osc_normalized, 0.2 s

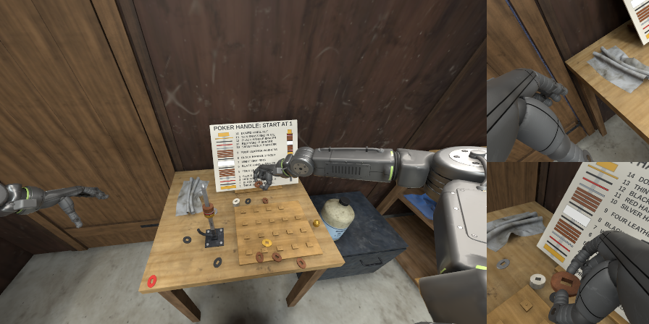R 541 -158 173, -10 42 -90, 96 27 2, 13, tips 14 21 91, 14 55 92, 5 38 53, -8 36 48, -18 35 43. L 522 370 201, -9 -33 -94, -97 26 0, 81, tips 13 10 103, 18 -89 104, 3 -90 105, -11 -90 102, -24 -88 86. Base. Camera 138 -17 621, 76 -16 -62, -21 -98 0

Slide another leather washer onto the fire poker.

[-0.119, 0.193, 0.182, -0.001, -0.001, -0.168, 1.00, 0.000, 0.000, 0.000, 0.000, 0.000, 0.000, 0.000, 0.000, 0.000, 0.000, 0.000, 0.000, 0.000, 0.000, 0.000, 0.000, 0.000, 0.000, 0.000, 0.000, 0.000, -1.00, 0.000, 0.000, 0.000, 0.000, 0.000, 0.000, 0.000, 0.000, 0.000, 0.000, 0.000, 0.000, 0.000, 0.000, 0.000, 0.000, 0.000, 0.000]
